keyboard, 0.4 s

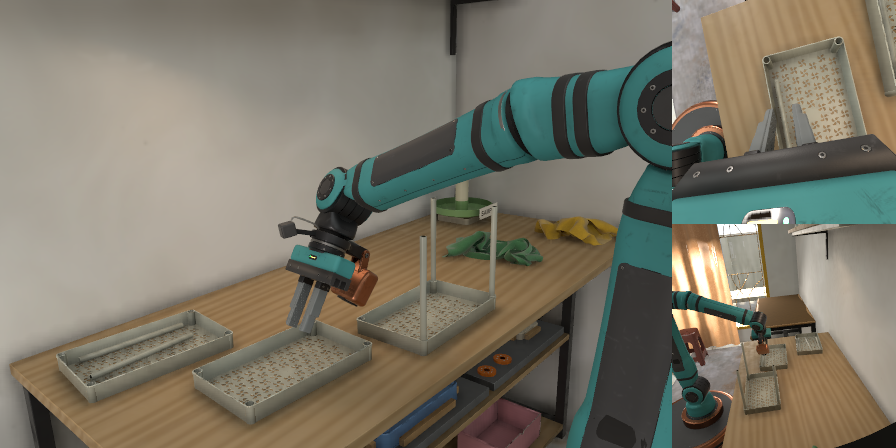R -76 404 884, -38 85 -37, -70 0 72, 24. Base. Camera 518, -1 26 97, 100 4 0

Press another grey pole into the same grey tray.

> a11 f51 s13 i7 l7
